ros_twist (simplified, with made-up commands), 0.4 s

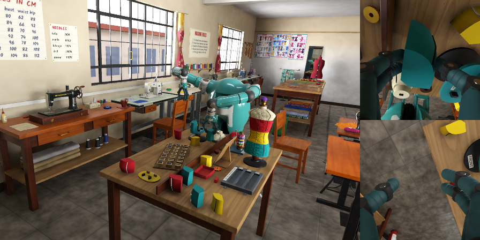R 293 -331 1074, 1 -1 -100, 37 93 0, 62, tips 0 -40 145, 12 39 146, -12 39 146. L 520 59 902, -20 -4 -98, 19 -98 0, 43, tips 0 30 145, 12 -28 147, -12 -32 147. Base. Camera 2203 740 1492, -84 -47 -27, -51 86 5

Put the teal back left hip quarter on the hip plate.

right_twist: {linear: {x: 0.000, y: 0.000, z: 0.000}, angular: {x: 0.00, y: 0.00, z: 0.00}}
right_gripper: {position: 0.062}
right_thumb: {thumb_x: 0.000, thumb_y: 0.000, thumb_z: 0.000}
right_index: {index_x: 0.000, index_y: 0.000, index_z: 0.000}
right_middle: {middle_x: 0.000, middle_y: 0.000, middle_z: 0.000}
left_twist: {linear: {x: -0.117, y: 0.009, z: 0.141}, angular: {x: 0.00, y: -0.01, z: -1.48}}
left_gripper: {position: 0.028}
left_thumb: {thumb_x: 0.000, thumb_y: 0.000, thumb_z: 0.000}
left_index: {index_x: 0.000, index_y: 0.000, index_z: 0.000}
left_middle: {middle_x: 0.000, middle_y: 0.000, middle_z: 0.000}
cmd_vel: {linear: {x: 0.000, y: 0.000}, angular: {z: 0.000}}
